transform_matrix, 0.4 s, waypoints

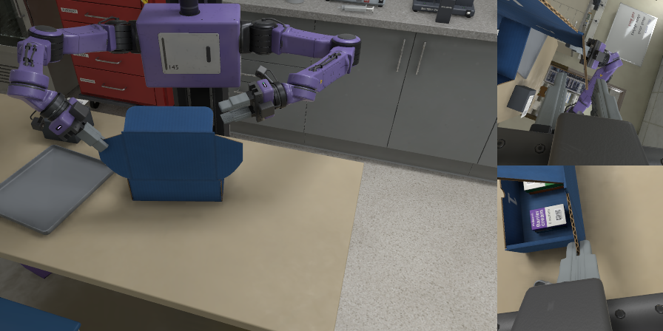R 632 -169 1046, 0 62 -78, 100 0 0, 2. L 575 137 1104, 33 -93 -14, 20 -8 98, 31. Base. Camera 1507 190 1716, -76 0 -64, 0 100 0
right matrix: 0.001 1.000 0.004 0.632 0.782 -0.003 0.623 -0.169 0.623 0.003 -0.782 1.046; gripper: 0.002
left matrix: 0.922 0.199 0.333 0.575 0.353 -0.078 -0.932 0.137 -0.159 0.977 -0.142 1.104; gripper: 0.031
base: 0.000 0.000 0.000

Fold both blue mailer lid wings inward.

right matrix: 0.001 1.000 0.003 0.633 0.787 -0.002 0.617 -0.169 0.617 0.002 -0.787 1.045; gripper: 0.000
left matrix: 0.916 -0.399 0.048 0.604 -0.093 -0.327 -0.940 0.185 0.391 0.856 -0.337 1.101; gripper: 0.038
